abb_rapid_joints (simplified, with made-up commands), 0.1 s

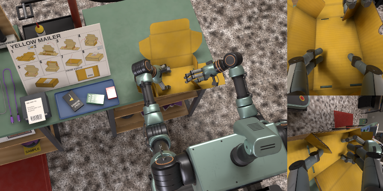R joints 16 -1 93 45 -100 -74, 509 -67 910, 5 71 -71, 5 70 71, 60, tips 0 -39 146, 12 38 147, -12 38 146. L joints 31 -8 65 30 -96 -6, 563 34 863, -6 -59 -80, -97 21 -9, 64, tips 0 41 145, 12 -39 147, -12 -39 147. Torso joints 751. Base. Camera -61 409 2583, 31 -13 -94, -28 -96 4
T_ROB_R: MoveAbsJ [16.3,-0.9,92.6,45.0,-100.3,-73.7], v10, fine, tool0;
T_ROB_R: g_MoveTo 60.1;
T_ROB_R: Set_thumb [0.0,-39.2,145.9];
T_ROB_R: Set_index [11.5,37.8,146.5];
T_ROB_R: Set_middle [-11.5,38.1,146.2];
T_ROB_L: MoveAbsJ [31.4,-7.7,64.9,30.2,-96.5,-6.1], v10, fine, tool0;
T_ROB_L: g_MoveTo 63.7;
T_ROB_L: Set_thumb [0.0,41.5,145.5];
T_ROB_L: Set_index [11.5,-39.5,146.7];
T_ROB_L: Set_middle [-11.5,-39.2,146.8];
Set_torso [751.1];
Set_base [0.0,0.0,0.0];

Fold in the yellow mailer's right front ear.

T_ROB_R: MoveAbsJ [14.6,-3.4,93.4,43.1,-99.7,-74.2], v150, fine, tool0;
T_ROB_R: g_MoveTo 59.2;
T_ROB_R: Set_thumb [0.0,-38.6,146.1];
T_ROB_R: Set_index [11.5,37.7,146.6];
T_ROB_R: Set_middle [-11.5,38.7,146.7];
T_ROB_L: MoveAbsJ [30.6,-7.6,64.2,29.8,-94.6,-7.3], v80, fine, tool0;
T_ROB_L: g_MoveTo 48.5;
T_ROB_L: Set_thumb [0.0,37.7,146.0];
T_ROB_L: Set_index [11.5,-40.2,146.7];
T_ROB_L: Set_middle [-11.5,-38.0,147.3];
Set_torso [750.1];
Set_base [0.0,-0.1,0.0];
